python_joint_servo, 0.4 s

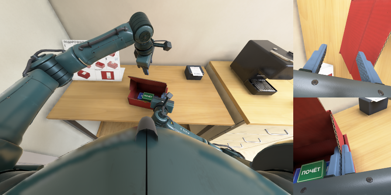R joints 14 17 -57 112 -47 -84 74, 472 -106 924, 91 -27 -33, -29 -96 -3, 2. L joints 81 15 -71 92 61 -93 -35, 531 -9 1079, 40 -12 -91, -87 25 -42, 60. Torso joints 452. Base. Head 0 52. Camera 105 -1 1372, 62 0 -79, 0 -100 0
right.servo_j([0.248, 0.300, -0.989, 1.947, -0.812, -1.458, 1.296])
right.gripper.move(0.002)
left.servo_j([1.414, 0.256, -1.241, 1.606, 1.062, -1.620, -0.612])
left.gripper.move(0.060)
torso.move(0.452)
base.move(0.000, 0.000, 0.000)
head.move(0.000, 0.907)

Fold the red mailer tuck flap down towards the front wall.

right.servo_j([0.249, 0.299, -0.991, 1.940, -0.823, -1.457, 1.304])
right.gripper.move(0.000)
left.servo_j([1.331, 0.272, -1.271, 1.626, 1.085, -1.627, -0.601])
left.gripper.move(0.066)
head.move(0.001, 0.907)
